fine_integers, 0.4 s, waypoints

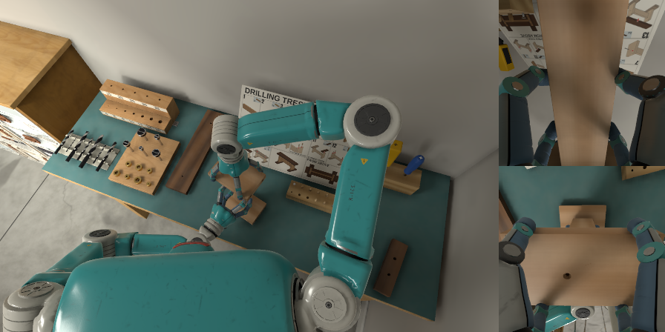R 370 -94 276, 1 1 -100, -99 -12 -1, 123, tips 0 -69 124, 68 0 124, 0 67 124, -67 0 124. L 368 -93 139, 78 -62 0, 44 56 -70, 79, tips 0 47 123, 45 0 122, 0 -45 122, -48 0 123. Base. Camera 28 -166 1025, 44 4 -90, -4 -100 -7
36960,-9435,27602,-23373,20784,3,12305,0,-6897,12355,6817,0,12374,0,6749,12401,-6699,0,12397,36768,-9327,13938,-902,16878,-11155,7890,0,4746,12261,4511,0,12236,0,-4484,12240,-4786,0,12252,0,0,0

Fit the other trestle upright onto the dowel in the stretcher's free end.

36942,-9495,26790,-23246,20815,170,10836,0,-1395,12055,-1284,0,10274,0,-1049,10499,1199,0,10196,36779,-9432,14035,-824,16894,-11086,6472,0,744,10960,-1498,-800,8434,700,1489,8348,524,-500,9654,-66,7,-15
